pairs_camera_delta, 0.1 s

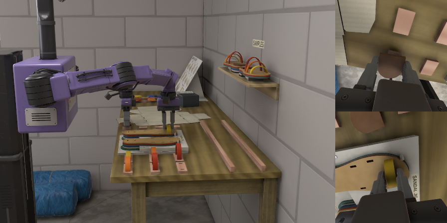R 3 63 1826, 0 98 21, 100 -2 8, 24. L -200 51 2025, 1 98 22, 12 21 -97, 49. Base. Camera 520, 0 -98 -21

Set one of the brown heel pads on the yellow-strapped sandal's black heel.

R: position x=+0 y=-1 z=-1 rotation rx=+0.1 ry=+0.0 rz=+0.0 grip=+8 | L: position x=+0 y=+0 z=+0 rotation rx=+0.0 ry=+0.0 rz=-0.1 grip=-13 | base forward=+0 left=+0 turn_left=+0.0
